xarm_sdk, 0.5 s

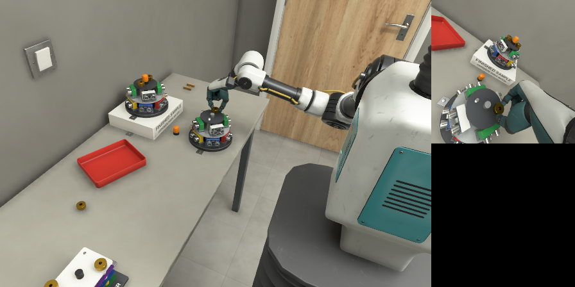R 474 -462 119, 0 0 -100, 99 -15 0, 6, tips 14 32 123, 16 62 125, 7 44 64, -10 41 58, -22 41 52. Base. Camera 148 464 737, 25 -74 -63, -92 -38 7
arm.set_servo_cartesian([474.4, -461.9, 119.3, -179.8, -0.1, 81.2])
arm.set_gripper_position(50)
arm.move_thumb(13.6, 32.4, 123.4)
arm.move_index(15.6, 62.1, 125.2)
arm.move_middle(6.7, 43.9, 64.4)
arm.move_ring(-9.8, 41.2, 57.6)
arm.move_little(-21.7, 41.0, 52.4)
base.move(0.0, 0.0, 0.0)

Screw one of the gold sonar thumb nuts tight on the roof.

arm.set_servo_cartesian([470.0, -456.5, 119.7, -179.8, 0.0, 22.3])
arm.set_gripper_position(0)
arm.move_thumb(17.6, 45.4, 119.4)
arm.move_index(18.3, 45.4, 119.5)
arm.move_middle(6.7, 44.9, 63.1)
arm.move_ring(-9.8, 41.8, 56.5)
arm.move_little(-21.6, 41.5, 51.3)
base.move(0.0, 0.1, 0.0)
